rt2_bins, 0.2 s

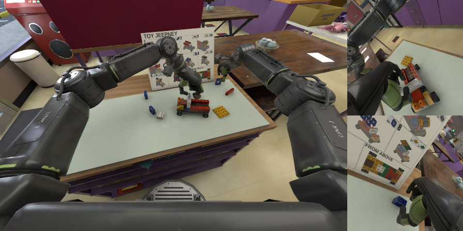R 722 -288 53, -1 -1 -100, 100 3 -1, 22, tips 17 21 107, 17 73 107, 6 43 74, -10 40 66, -21 39 59. L 504 -78 109, 0 0 -100, 10 100 0, 9, tips 18 -30 106, 18 -64 107, 7 -44 69, -10 -40 61, -21 -40 55. Base. Head 0 52. Camera 99 -2 478, 61 0 -79, 0 -100 0

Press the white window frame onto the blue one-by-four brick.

0 128 128 128 128 128 128 196 128 128 128 128 128 128 128 128 128 128 128 128 128 128 128 127 128 128 128 128 128 230 128 128 128 128 128 128 128 128 130 128 128 129 128 128 128 128 128 128 128 128
